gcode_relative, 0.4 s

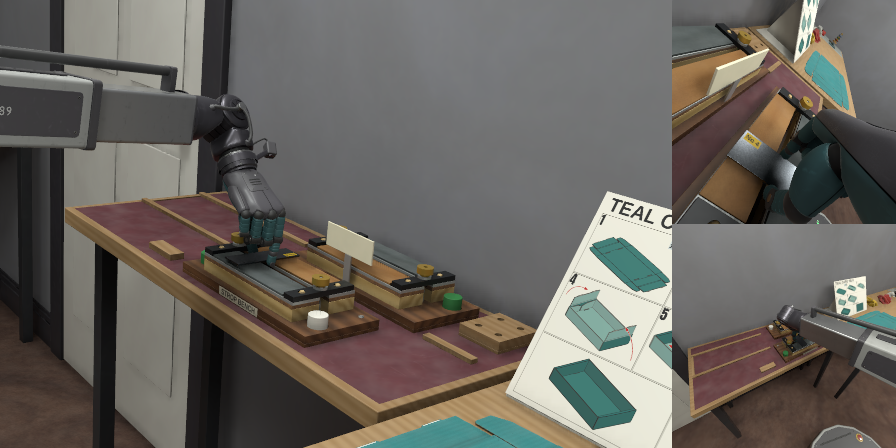R 654 217 64, 1 -2 -100, 27 -96 2, 15, tips 15 22 122, 16 71 123, 7 33 70, -8 29 64, -17 31 56. Base. Camera 200 -1090 527, 39 88 -28, 92 -38 9

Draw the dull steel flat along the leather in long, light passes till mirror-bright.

G91 G1 X-1.4 Y2.8 Z-5.1 A0.0 B0.0 C0.0 S0.6
